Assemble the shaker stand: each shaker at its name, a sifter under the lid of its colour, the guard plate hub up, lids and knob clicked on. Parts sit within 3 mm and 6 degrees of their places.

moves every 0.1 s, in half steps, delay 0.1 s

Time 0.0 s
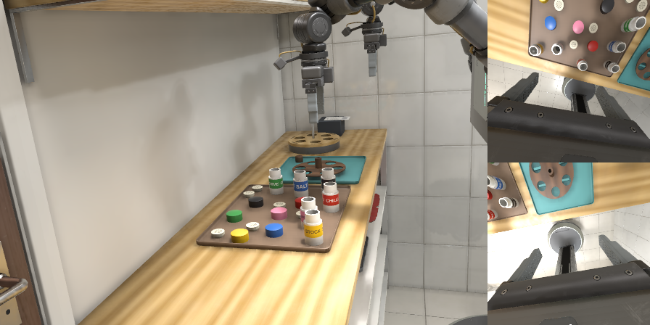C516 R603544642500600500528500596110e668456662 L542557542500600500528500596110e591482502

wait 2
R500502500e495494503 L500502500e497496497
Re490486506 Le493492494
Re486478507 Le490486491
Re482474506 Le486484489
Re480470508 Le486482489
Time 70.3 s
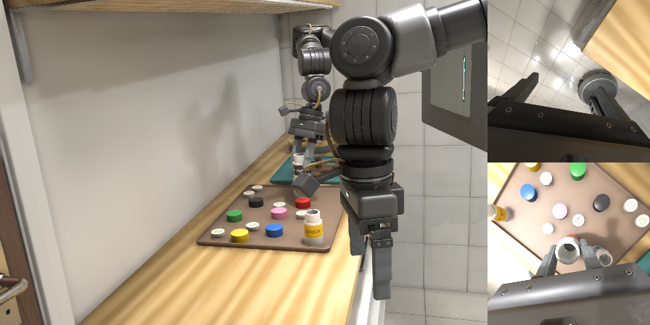C516 R530594572471594482448500585042e553512642 L536584395500600500498500600110e595498387

R475482607500520500500
R481494610500520500500
R483498617502520500500
R487502620502522500500e568512569
R487504620500522500500e571510564
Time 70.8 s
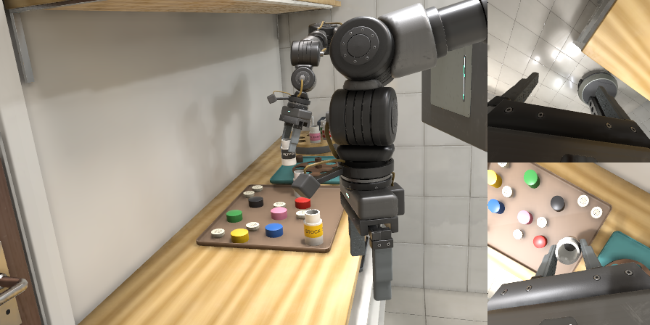C516 R524590600468594487463501593042e569512663 L536584394500600500498500600110e595498387

R489506619500522500500
R491506619502520500500
R495506620502522500500
R499506619500522500500
R505506620500522500500
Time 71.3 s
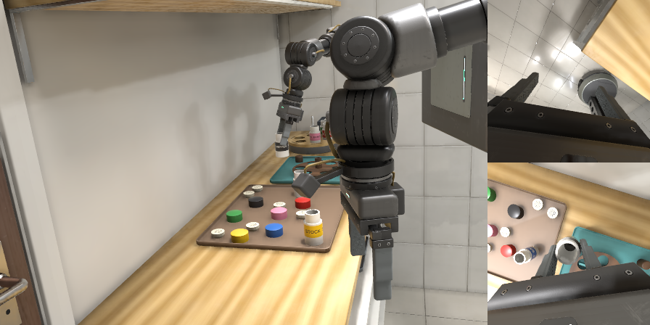C516 R522592631467594494482500598042e586516678 L536584394500600500498500600110e595498387

R507504619501522502500
R509504619501522502500e558512526
R510506617500522500500e554508523
R514506618500522500500
R518506617502522500500
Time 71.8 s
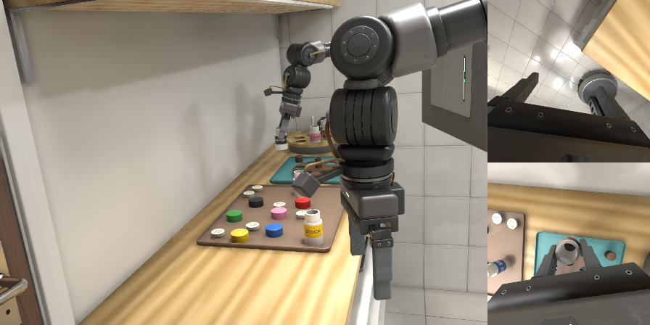C516 R524593662466594500501501600042e602521686 L536584394500600500498500600110e595498387

R522506618502522500500
R525504615500522500500
R529504615500522500500
R529504615502522500500
R531506614502520500500
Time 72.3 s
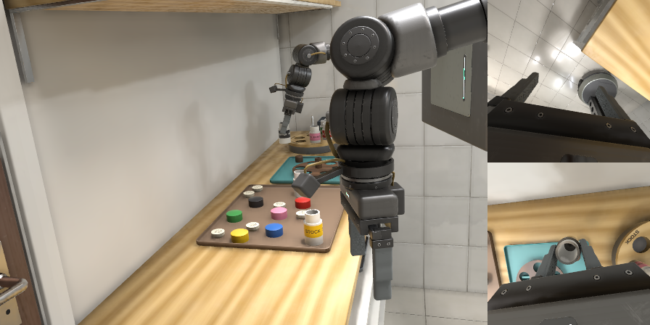C516 R530595692466594506520501598042e613524689 L536584394500600500498500600110e595498387

R535506615502522500500
R539506614502522500500
R542504610502522500500
R544504611500522500500
R545504609500522500500
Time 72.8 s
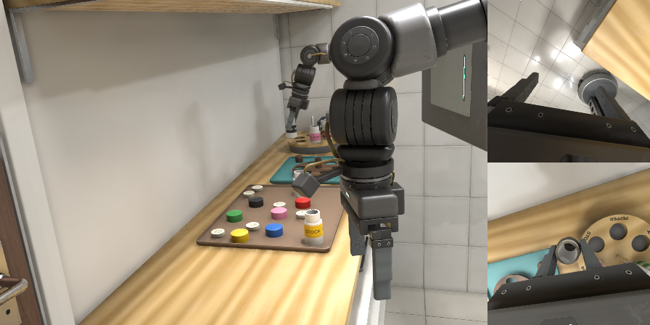C516 R539597722468594513538501592042e617526690 L536584394500600500498500600110e595498387

R542506604502520499500
R540506595502518499500
R528512572502514500500e461498491
R521518552502512500500e467502490
R510520527e479506493
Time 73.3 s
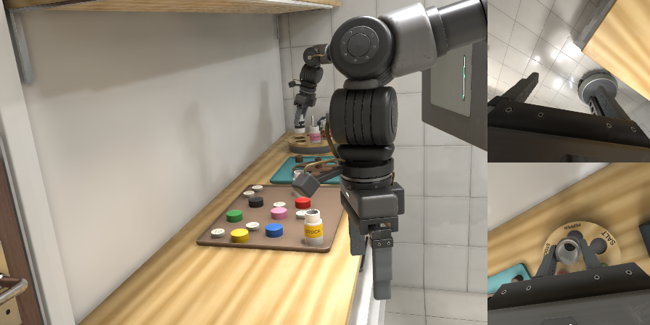C516 R550599747471594518553501585042e610526688 L536584395500600500498500600110e595497387

R504520511e490510498
R500514502e496506499
R498510500e498504500
R500504500e500500502
R500504498
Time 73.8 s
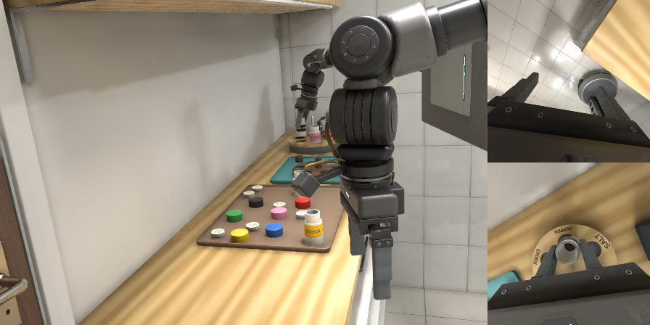C516 R551604750471594519556500583042e607527688 L536584394500600500498500600110e595497387

hold
hold
hold
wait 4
R493498496
R487498495
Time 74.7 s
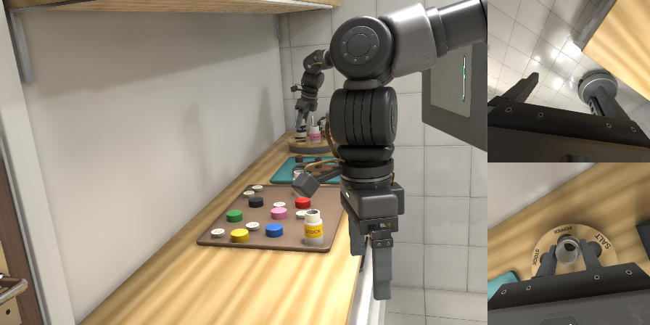C516 R551604750471594519555500583042e607528688 L536584394500600500498500600110e595498387

R487498495
R491498496
R495498497
hold
hold
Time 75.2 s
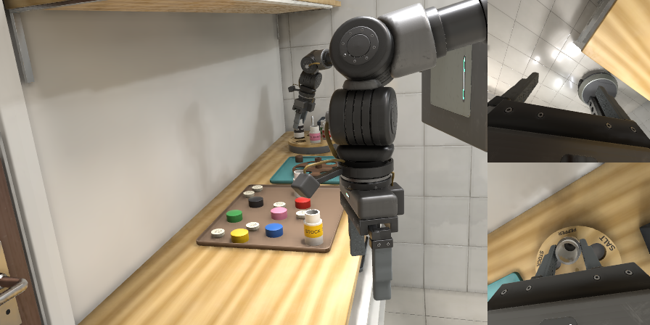C516 R548604749471594519555500583042e605528687 L536584394500600500498500600110e595498387

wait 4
R502502500
R502504500
R502506500
R500506498
R500508498
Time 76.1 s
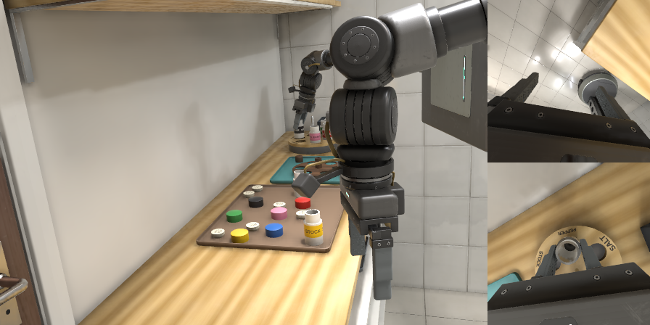C516 R549605749471594519555500583042e605528687 L536584394500600500498500600110e595498387

R500510500
R500512500
R500510500
R500508500
hold
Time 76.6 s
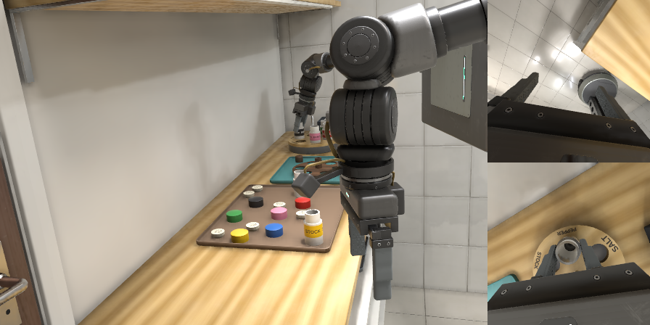C516 R549608749471594519555500583042e605529687 L536584394500600500498500600110e595498387

R500502498
hold
hold
R500502500498500500511
hold
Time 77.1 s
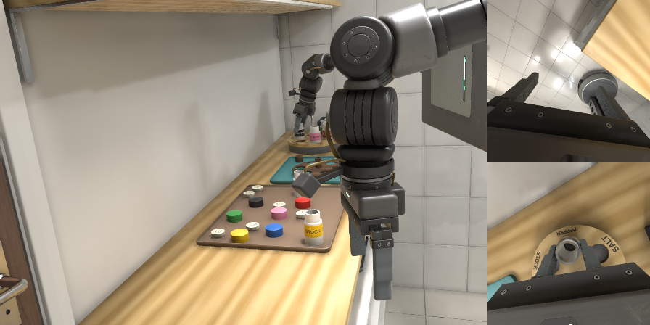C516 R549608749471594519555500583042e605529687 L537584394500600500498500600110e595498387

hold
hold
hold
hold
R500478498
R500456498
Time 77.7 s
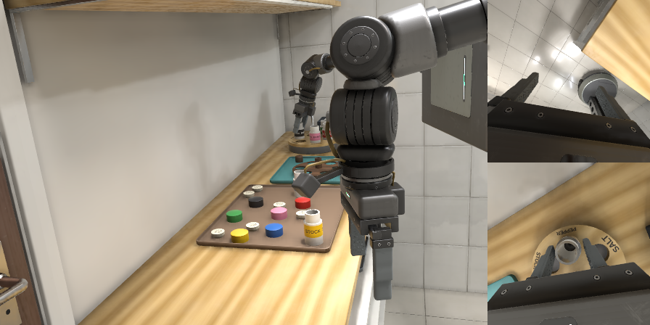C516 R549609749471594519555500583053e605530687 L537584394500600500498500600110e595498387

R499438496
R496432489500500500505
R487446466500494500500
R477470441500488500500
R464490416500484500500
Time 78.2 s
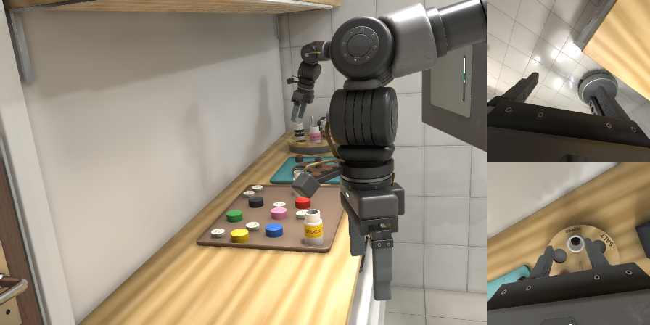C516 R547594744471594518553500585058e608524688 L536584394500600500498500600110e595498387

R456498399500482500500
R454502389500480500500
R455504385498480500500
R461504384498478500500
R466504381498478500500
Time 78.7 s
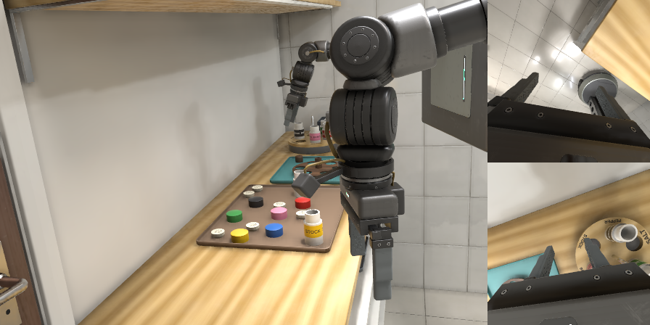C516 R536594718468594514539500592058e615525690 L536584394500600500498500600110e595498387

R470506382498478500500e490492498 Le500500500
R472506381498478500500e484490496
R473504379498478500500e477492495
R477506380498478500500e471490491
R479506378498478500500
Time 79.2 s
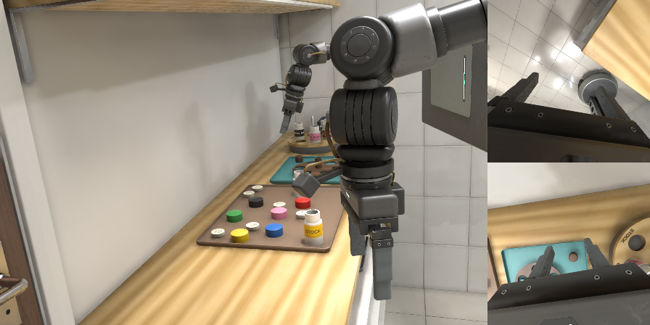C516 R528595688466594508521499598058e612524689 L537584394500600500498500600110e595498387

R485504378498480500500
R490504376498480500500
R493504379498478500500
R495506378498478500500
R499506379498478500500
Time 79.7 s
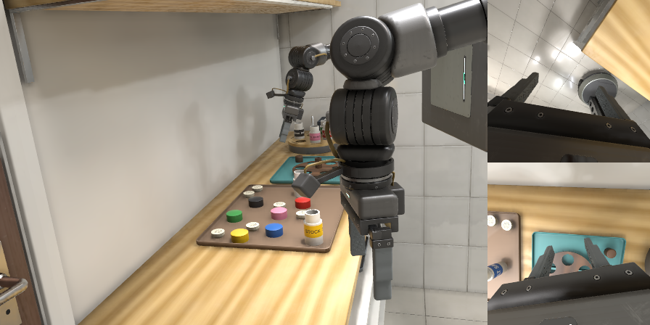C516 R525596657465594501502500600058e602521686 L536584394500600500498500600110e595498387

R504504378498478500500e439480470
R506502378500480500500e436478467
R510502379500480500500
R514506378498478500500
R517506381498478500500
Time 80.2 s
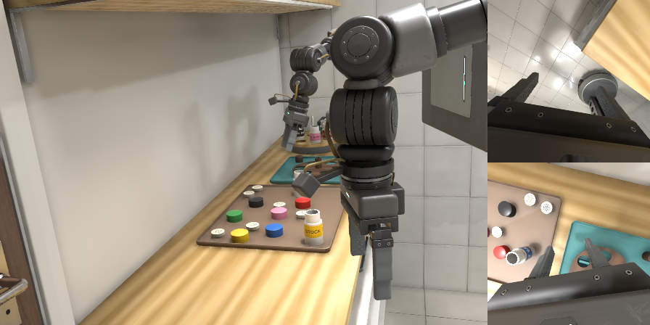C516 R526597625466594495484499599058e586518678 L536584394500600500498500600110e595498387

R519504383500480500500
R522502388500480500500e425482433
R520504398498482500500
R517510418498486500500
R513518443500490500500
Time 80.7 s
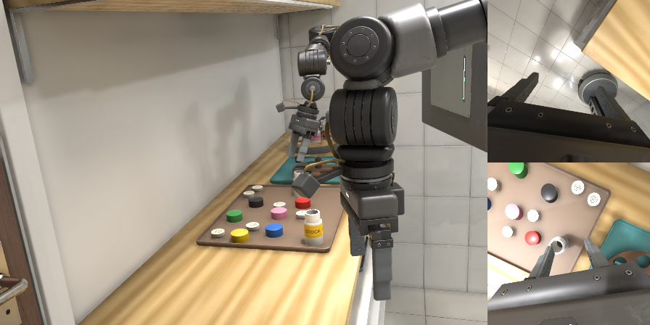C516 R531598597467594489467500594058e568515663 L536584394500600500498500600110e595498387

R507522471500494500500
R502522490
R500516498
R502510499
R500504500
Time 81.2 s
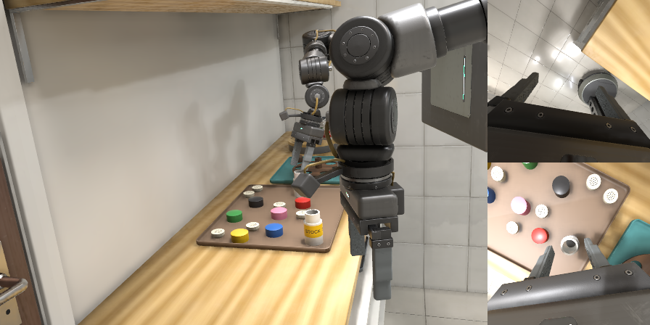C516 R532603591468594488464500593058e562518657 L536584394500600500498500600110e595498387

hold
hold
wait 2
R500510500
R500522500
R500540500
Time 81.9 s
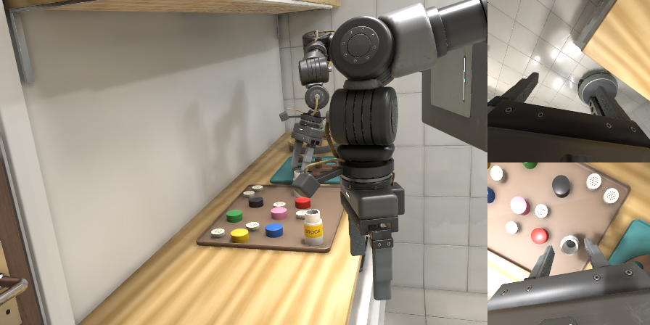C516 R532604591468594488464500593058e562519657 L536584394500600500498500600110e595498387

R500548502
R500544502
R500528500
R500514500
R500508498
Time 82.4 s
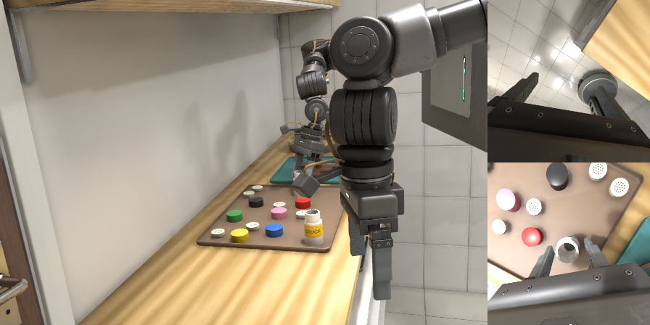C516 R532614592468594488464500593058e561526657 L536584394500600500498500600110e595498387

hold
R500500500
hold
R500500500500500500460
R500500500500500500460
R500500500500500500460
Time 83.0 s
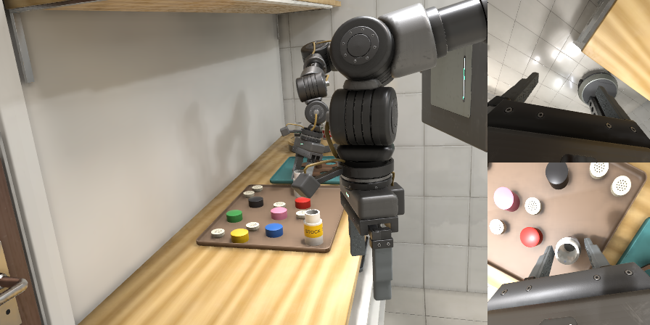C516 R532615591468594488464500593058e561527657 L536584394500600500498500600110e595498387

R502500500500500500460
R502500500500500500490
R500500500500500500490
R500500500500500500490e499492498
hold
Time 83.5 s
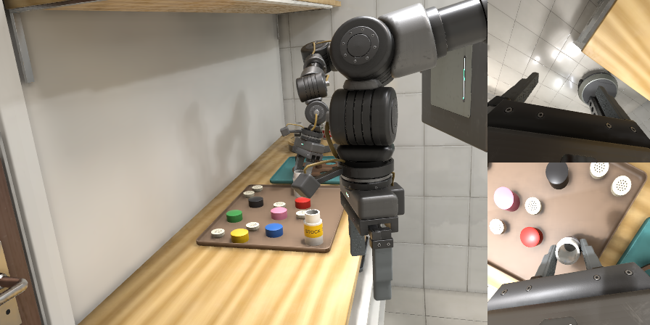C516 R532615591468594488464500593043e561527657 L536584394500600500498500600110e595498387

hold
hold
hold
hold
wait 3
R500480502
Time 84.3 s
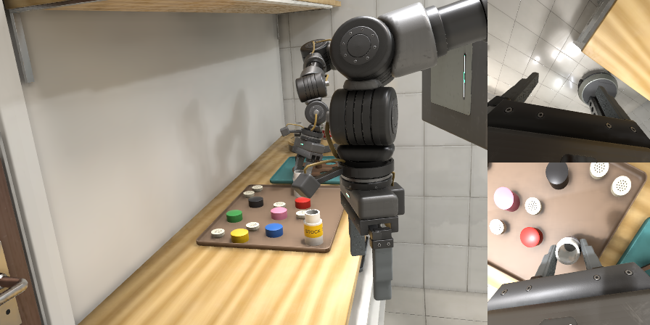C516 R532615591468594488464500593043e561526656 L536584394500600500498500600110e595497387

R498462508
R492456525500504500500
R485462548500508500500
R472470576500514500500
R465478599500518500500
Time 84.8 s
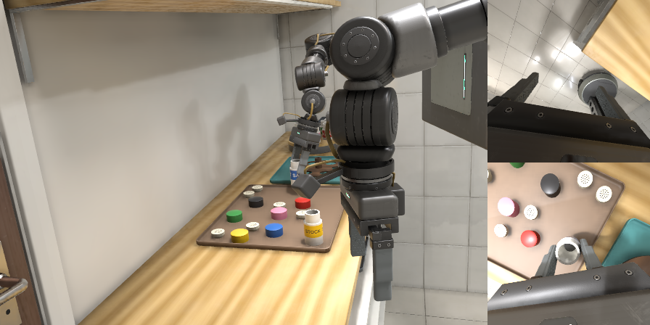C516 R530607598467594489467500595043e564521661 L536584394500600500498500600110e595497387

R462482610500520500500e563490556
R464480613500520500500e561490549
R468480612500520500500e559494545
R472480613500520500500e556500540
R477482616502520500500e553502535
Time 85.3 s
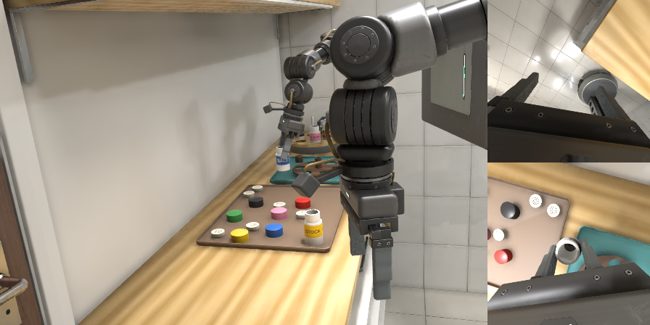C516 R521602626466594494484501599043e580519674 L536584394500600500498500600110e595497387

R481482617502520500500e550498530
R487482618502520500500e551498528
R491480617500520500500e544498523
R498480616500520500500
R502480617501520502500
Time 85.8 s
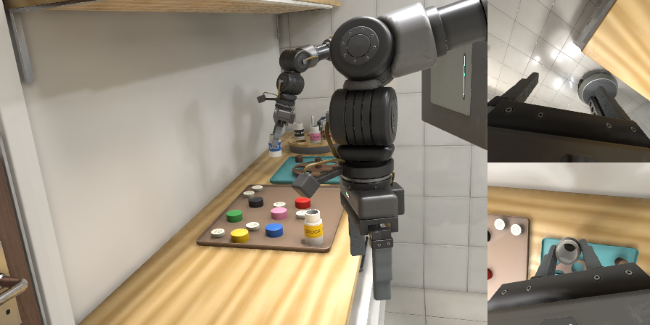C516 R517597656466594500502501600043e593519682 L536584394500600500498500600110e595497387

R508482615501520502500
R514480616500520500500
R521480614500520500500
R527480615502520500500
R532482612502520500500
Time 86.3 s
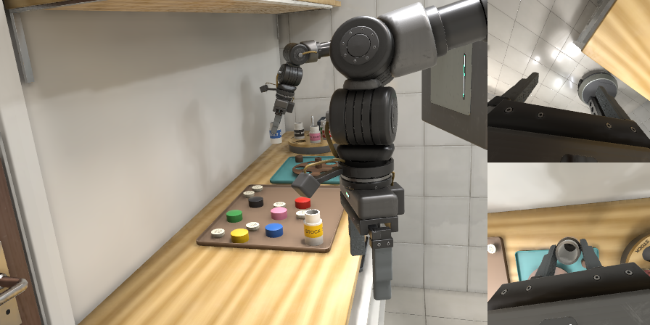C516 R520592686466594506519501598043e603521686 L536584394500600500498500600110e595497387

R538482609502520500500
R543482608500520500500
R549480608500520500500e521496505
R552480604502520499500e519492505
R554480603502520499500
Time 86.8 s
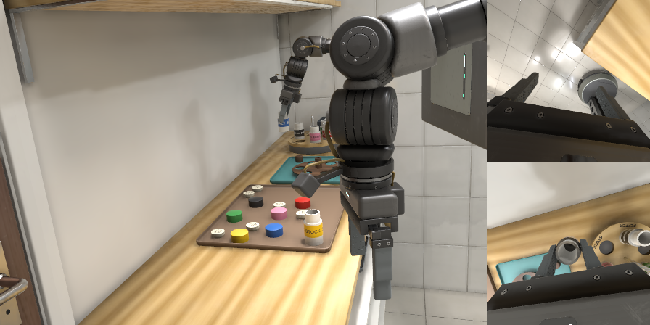C516 R531588714468594511536501593043e611521688 L536584395500600500498500600110e595497387

R561482600502520500500
R566484595502520500500
R573488593502520500500
R573490591500520500500
R574496587500520498500
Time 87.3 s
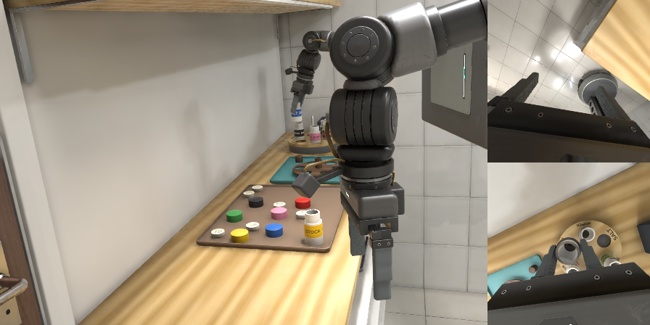C516 R548584739470594517551501586043e615521689 L536584394500600500498500600110e595497387

R568500579502518499500
R553508566502514499500
R540520550502512499500
R522542530
R509560512
